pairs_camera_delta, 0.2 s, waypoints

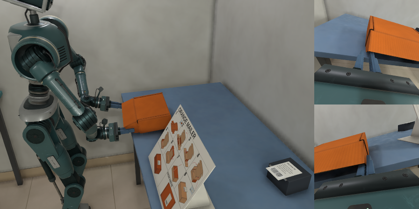R -131 132 1547, 99 -12 11, 15 48 -86, 2. L -217 8 1774, 97 14 21, 12 46 -88, 16. Base. Camera 1649, -2 -88 -47

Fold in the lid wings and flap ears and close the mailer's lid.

R: position x=+0 y=+1 z=+0 rotation rx=+0.6 ry=-0.1 rz=+0.5 grip=-2 | L: position x=-10 y=-4 z=+4 rotation rx=-0.3 ry=-0.1 rz=+4.5 | base forward=+0 left=+0 turn_left=+0.0
